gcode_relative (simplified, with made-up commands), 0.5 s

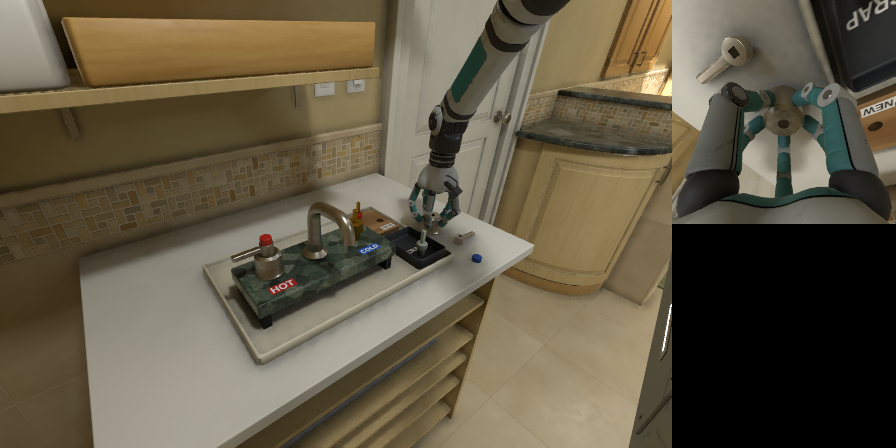R 567 -378 38, 0 1 -100, 100 -4 0, 45, tips 0 -30 146, 29 -10 146, 18 25 147, -19 26 146, -30 -10 146. Base. Camera 205 346 469, 61 -61 -51, -71 -71 0

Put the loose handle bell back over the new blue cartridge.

G91 G1 X2.9 Y15.1 Z38.1 A-0.2 B0.1 C3.8 S29.0
M100 (thumb) 0.0 4.9 -2.1
M100 (index) -7.3 1.9 -2.7
M100 (middle) -4.3 -5.5 -2.8
M100 (ring) 3.7 -6.3 -2.7
M100 (little) 5.9 2.1 -2.7
